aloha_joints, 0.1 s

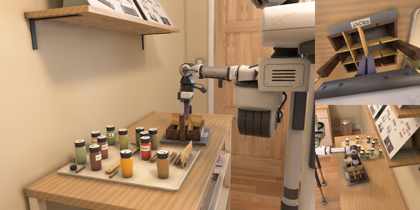R joints 101 103 -86 90 -76 91 -15, 564 -446 116, 4 1 -100, -9 100 0, 3. Torso joints 624. Base. Camera 249 817 422, 34 -92 -19, -94 -34 -4
[1.764, 1.800, -1.505, 1.573, -1.327, 1.592, -0.261, 0.03, 0.624, 0.000, 0.000, 0.000]

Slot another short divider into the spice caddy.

[1.744, 1.801, -1.522, 1.557, -1.331, 1.607, -0.261, 0.00, 0.624, 0.000, 0.000, 0.000]
